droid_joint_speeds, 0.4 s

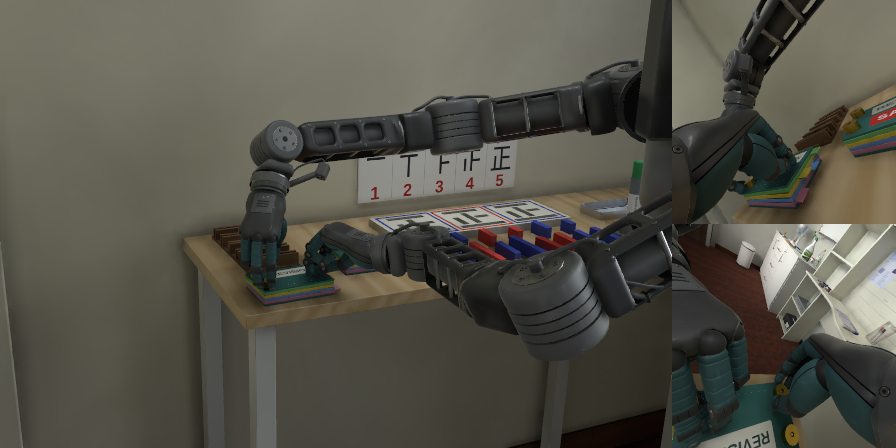R joints 74 21 -72 53 101 -66 -56, 671 -74 42, 1 1 -100, 18 98 2, 16, tips 15 30 124, 24 61 126, 6 62 125, -10 40 66. L joints 62 19 -91 94 -19 -46 90, 594 -129 37, 58 -35 -74, -63 38 -67, 0, tips 15 -49 122, 25 -50 126, 7 -51 126, -10 -41 62. Torso joints 204. Base. Camera 578 1203 541, -1 -95 -30, -100 1 2

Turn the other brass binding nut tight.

[0.02, 0.33, -0.24, 0.73, -0.71, 0.58, 1.77, 1.00, 0.004, 0.046, -0.018, -0.006, -0.028, -0.010, 0.000, -0.017, -0.011, 0.000, 0.000, -0.008, 0.00, 0.00, 0.00, 0.00, 0.00, 0.00, 0.00, 1.00, 0.000, 0.000, 0.000, 0.000, 0.000, 0.000, 0.000, 0.000, 0.000, 0.000, 0.000, 0.000, 0.000, 0.000, 0.000, 0.000]
